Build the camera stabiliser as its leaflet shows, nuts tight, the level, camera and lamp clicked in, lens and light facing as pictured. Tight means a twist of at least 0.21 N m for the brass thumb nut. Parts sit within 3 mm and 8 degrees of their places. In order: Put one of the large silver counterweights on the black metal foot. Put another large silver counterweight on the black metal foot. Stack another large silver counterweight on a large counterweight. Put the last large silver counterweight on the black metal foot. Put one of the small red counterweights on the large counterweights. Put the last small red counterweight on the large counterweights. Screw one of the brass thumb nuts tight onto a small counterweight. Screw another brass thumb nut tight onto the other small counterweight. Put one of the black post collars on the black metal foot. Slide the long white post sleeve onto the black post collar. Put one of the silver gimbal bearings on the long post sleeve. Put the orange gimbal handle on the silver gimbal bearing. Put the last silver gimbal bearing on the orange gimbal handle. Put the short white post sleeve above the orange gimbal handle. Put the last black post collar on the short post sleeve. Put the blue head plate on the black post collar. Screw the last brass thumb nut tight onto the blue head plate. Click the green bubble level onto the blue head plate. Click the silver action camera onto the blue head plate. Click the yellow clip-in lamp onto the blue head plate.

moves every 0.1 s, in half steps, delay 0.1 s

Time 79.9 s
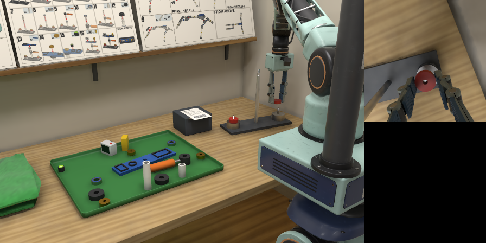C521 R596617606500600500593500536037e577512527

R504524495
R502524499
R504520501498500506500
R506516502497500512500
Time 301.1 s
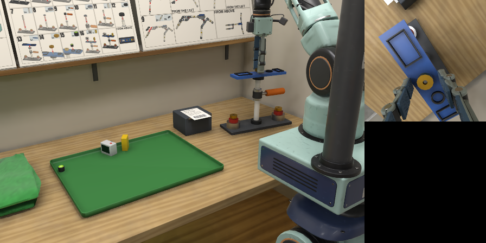C521 R572580596500600500472500596050e568490511

R502498501502436501500
hold
R498500499500498500500
R498502499500500500460
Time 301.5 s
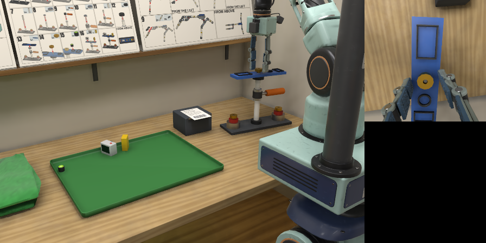C521 R572580596500600500437500578050e570489510

R500502500500500500460
R500500500500500500460
R500500500500500500461
hold
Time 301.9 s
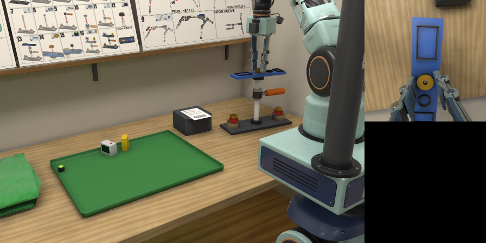C521 R572580596500600500437500578028e570489510

hold
R500500500500508500500
R499500502500548500500
R499500502500588500500
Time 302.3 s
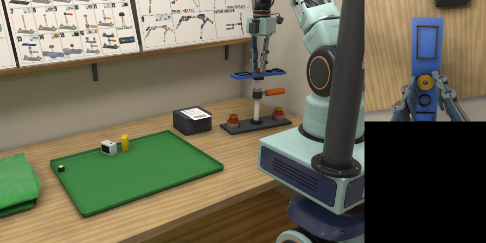C521 R572580596500600500442500582027e569489510

R499500502500608500500e473510500
R499500502500610500500
R499500502500610500500
R502498501499612502500
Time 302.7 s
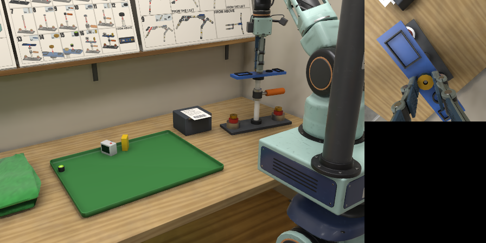C521 R572580596500600500519500598027e564491510

R502498501499610502500e474512503
R502498501500610500500
R502498501498612499500
R502498501498610499500
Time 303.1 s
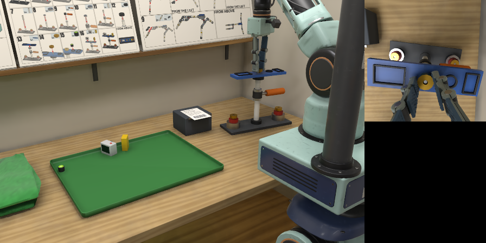C521 R572580596500600500585500552027e558493511

R502498501500612500500
R502498501500612500500e475516501
R500498500500612500500
R501498498500612500500
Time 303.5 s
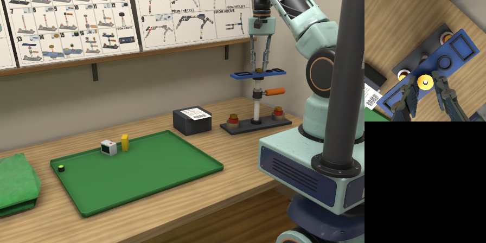C521 R573580596500600500596500471027e553497511

R501498498500610500500
R501498498500610500500e477518502
R500498500500612500500
R500498500500610500500
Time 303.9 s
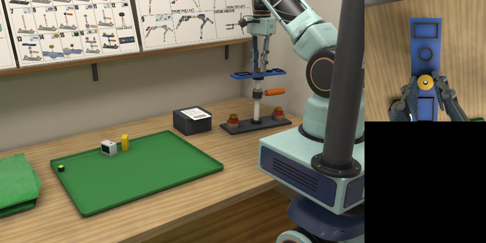C521 R573580596500600500543500409027e549500512

R500498500500610500500
R500498500500612500500e479520502
R500498500500612500500
R500498500500604500500
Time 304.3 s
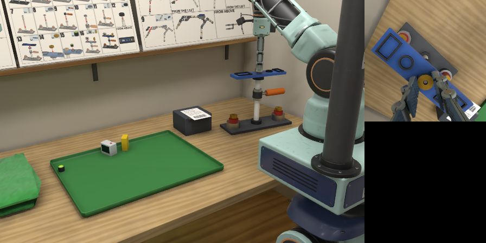C521 R573580596500600500461500408027e545504512

R500498500500568500500
R500498500500530500523
hold
hold
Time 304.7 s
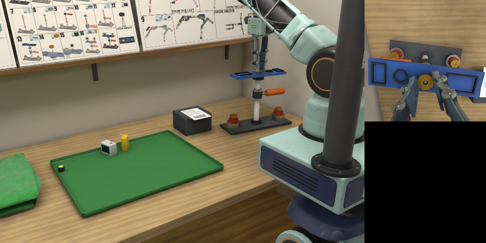C521 R573580596500600500426500432031e544505512

R500500500
hold
hold
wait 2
R500500500500484500500
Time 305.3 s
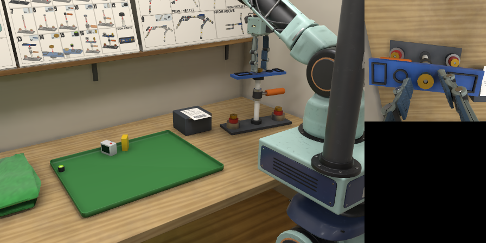C521 R573580596500600500427500432050e544505512

R500500500500462500500e502498499
R500500500500432500500
R500500500500406500500
R502500501500392500500
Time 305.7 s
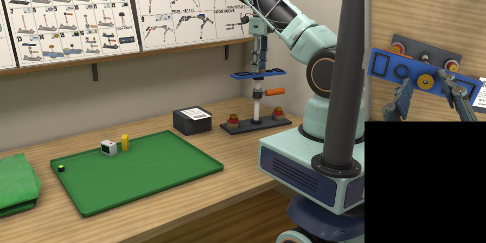C521 R573580596500600500457500410050e546503512

R502500501500390500500e515484498
R500498500500392500500
R500500500500392500500
R500500500500390500500
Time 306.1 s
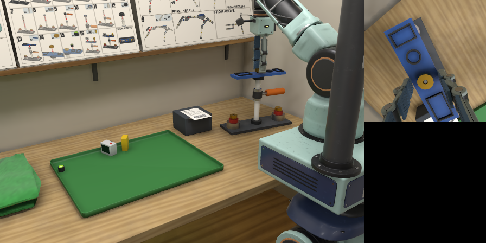C521 R573580596500600500537500407050e550499512

R499500502500388500500e518486497
R499500502500392500500
R498500499500392500500
R500500500500390500500
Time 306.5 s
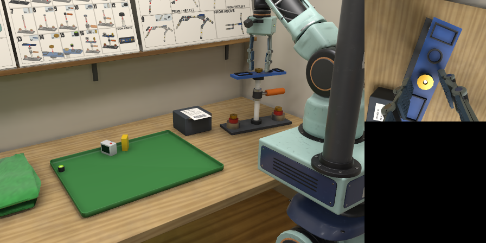C521 R573580596500600500594500465050e554496511

R500498500500390500500e520488497
R498500499500392500500
R498500499500392500500
R500500500500390500500
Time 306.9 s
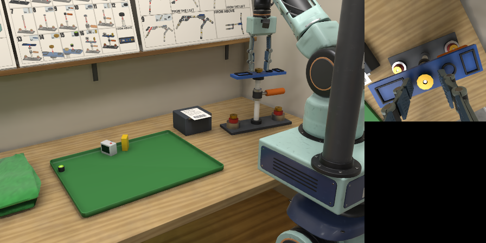C521 R572580596500600500589500545050e559493511

R500500500502390501500
R500500500502390501500e520490497
R500500500500390500500
R498500499500390500500
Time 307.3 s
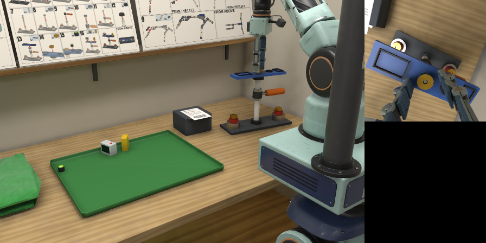C521 R573580596500600500527500596050e564491511

R501500498500390500500
R501500498500392500500
R498498499500400500500
R500500500500436500500
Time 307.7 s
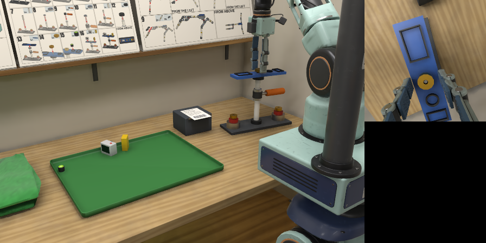C521 R572580596500600500448500585050e570489511

R500500500
hold
R500500500500500500460
R500500500500500500460
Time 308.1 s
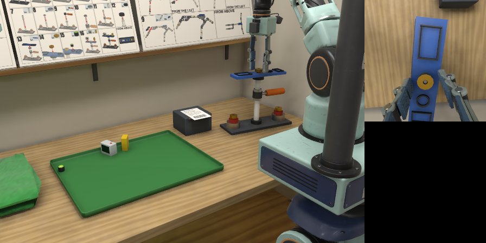C521 R572580596500600500433500574050e571489511

R500500500500500500460
R500500500500500500461
hold
hold
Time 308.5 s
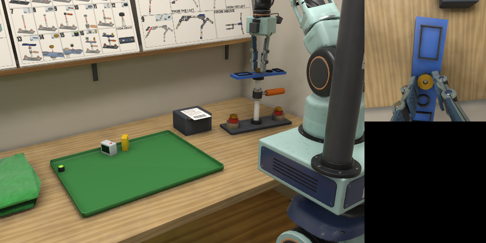C521 R572580596500600500432500574027e571489511

R500500500502508501500e490500497
R500500500500548500500e482502497
R499500502500588500500
R499500502500608500500
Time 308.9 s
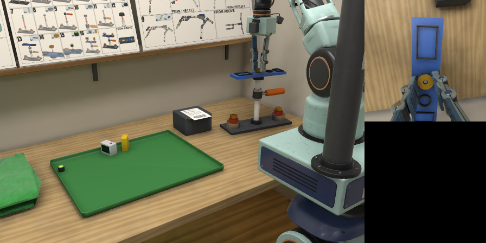C521 R572580596500600500452500588027e568490511

R499500502500612500500
R500500500500610500500
R500500500500610500500e473510500
R502500501500612500500
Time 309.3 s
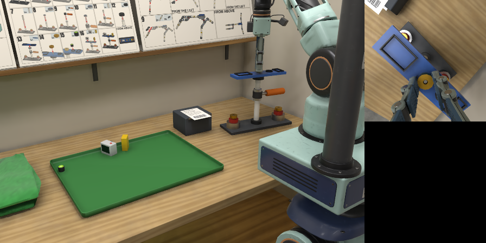C521 R572580596500600500533500594027e563491510

R502500501500610500500
R502500501500610500500
R502500501500610500500e474516503
R502500501499610502500
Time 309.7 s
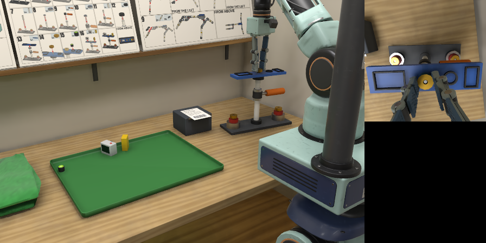C521 R572580596500600500592500539027e557494511

R502500501499612502500
R502500501500610500500
R500500500500612500500e474518503
R501500498499612502500
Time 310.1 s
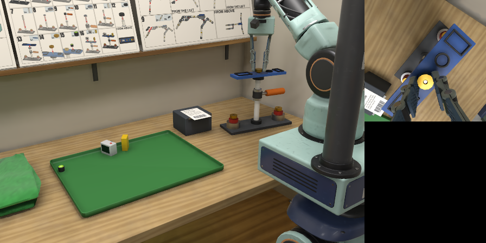C521 R573580596500600500590500457027e552497511

R501500498500610500500
R501498498500610500500
R500498500500602500500e478520504
R500498500500568500500
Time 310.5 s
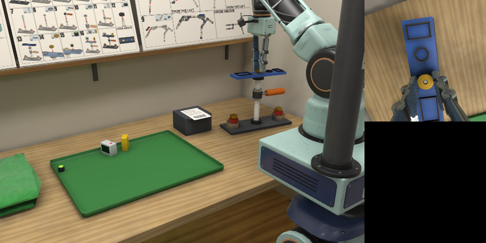C521 R573580596500600500529500404027e548501512

R500498500500530500523
hold
hold
hold
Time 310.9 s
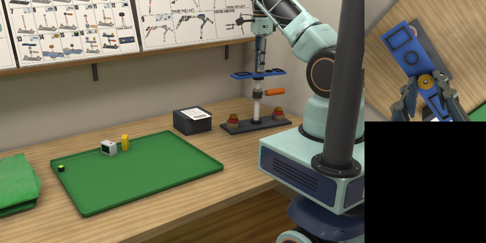C521 R573580596500600500507500400041e547501512

hold
hold
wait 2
R500500500500484500500
R500500500500462500500
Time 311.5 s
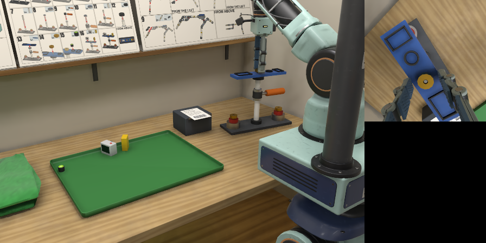C521 R573580596500600500509500400050e548501512

R500500500500432500500
R500500500500404500500
R500500500500392500500e517486499
R499500502500390500500
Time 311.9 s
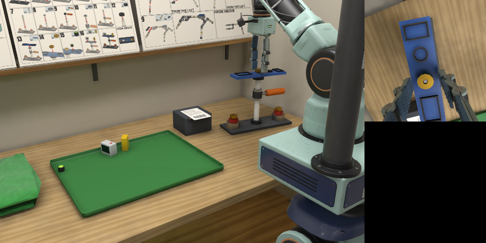C521 R573580596500600500562500422050e551498511

R499500502500390500500
R500500500500390500500
R500498500500390500500
R500500500500390500500e518488497
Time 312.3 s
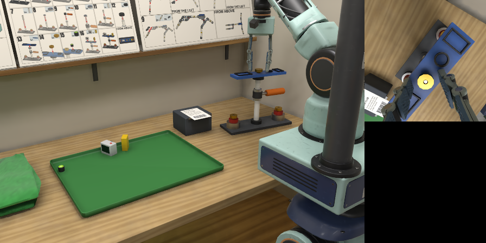C521 R573580596500600500600500493050e556495511

R500500500500388500500
R499500498500388500500
R500500500502388501500
R500500500502390501500
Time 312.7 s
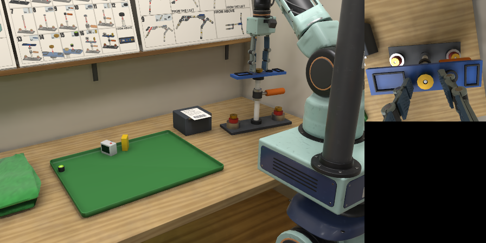C521 R572580596500600500571500570050e561492511

R498500499500390500500e519492499
R498498499501388498500
R501500498501388498500
R501500498500390500500
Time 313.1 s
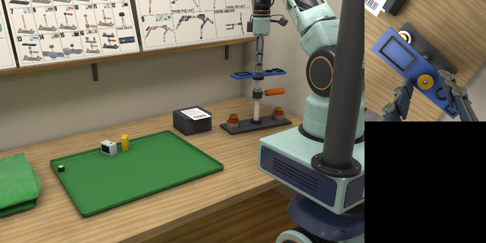C521 R572580596500600500496500600050e566490510

R500500500500388500500
R500500500500398500500e519496499
R500500500500438500500
R500500500500476500500
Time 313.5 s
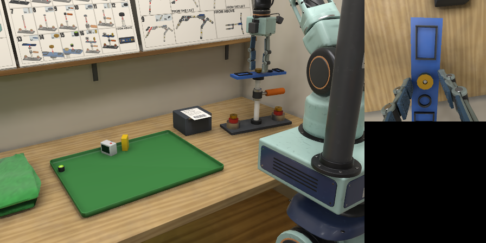C521 R572580596500600500428500569050e570489510

hold
R500500500500502500460
R500500500500502500460
R500500500500500500460
